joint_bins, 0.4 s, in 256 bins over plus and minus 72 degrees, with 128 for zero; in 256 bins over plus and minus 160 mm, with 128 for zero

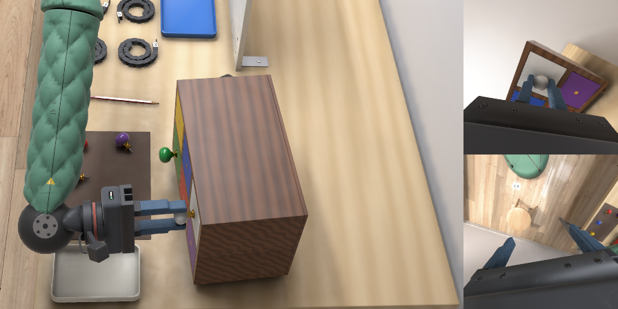R joints 107 27 -85 122 -71 93 -84, 542 47 399, 0 0 -100, 0 100 0, 110. L joints 93 36 -124 80 15 -100 -135, 986 467 165, 48 88 -1, 19 -11 -98, 29. Torso joints 677. Camera 1497 41 1222, -42 43 -80, 61 79 10

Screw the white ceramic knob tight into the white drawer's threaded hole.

128 128 128 128 128 128 128 255 116 132 149 127 113 126 201 101 128
